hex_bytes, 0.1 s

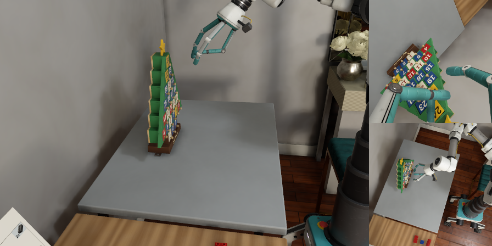R 37 302 1002, -59 81 -4, -80 -59 -7, 58, tips 0 30 179, 32 19 200, -33 20 200. Camera 653, -2 47 88, 100 5 0

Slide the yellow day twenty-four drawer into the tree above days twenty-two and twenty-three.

800801800800800800AB1800800800800800800800800800
